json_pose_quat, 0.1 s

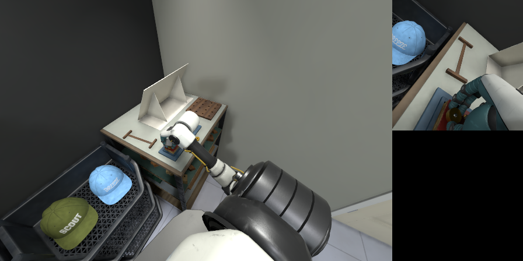R 439 -280 66, 0 0 -100, 97 25 0, 15, tips 14 32 124, 24 63 126, 6 62 125, -10 40 62, -21 40 56. Base. Head -46 45. Camera 62 -72 603, 48 -50 -72, -72 -70 1
{"arm": {"position": [0.439, -0.280, 0.066], "rotation": [0.000, -0.612, -0.791, -0.002], "gripper": 0.015, "thumb": [0.014, 0.032, 0.124], "index": [0.024, 0.063, 0.126], "middle": [0.006, 0.062, 0.125], "ring": [-0.010, 0.040, 0.062], "little": [-0.021, 0.040, 0.056]}, "base": [0.000, 0.000, 0.000], "head": [-0.800, 0.779]}

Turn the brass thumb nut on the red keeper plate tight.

{"arm": {"rotation": [-0.003, -0.763, -0.647, -0.001], "gripper": 0.000, "thumb": [0.017, 0.054, 0.116], "index": [0.022, 0.049, 0.121], "middle": [0.006, 0.053, 0.121], "ring": [-0.010, 0.040, 0.059], "little": [-0.020, 0.041, 0.055]}}
